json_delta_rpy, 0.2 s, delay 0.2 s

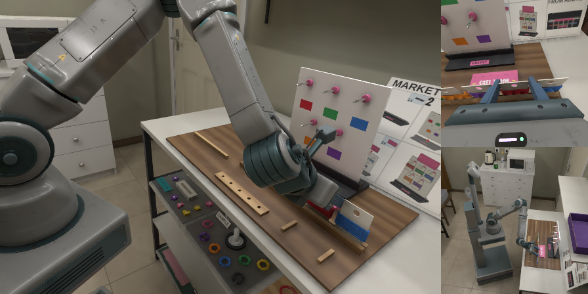R 416 -447 81, 74 -33 -59, -41 -91 0, 60. Base. Camera -79 -477 409, 76 45 -47, 53 -85 5

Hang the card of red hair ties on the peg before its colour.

{"arm": {"grip": 0.50}}
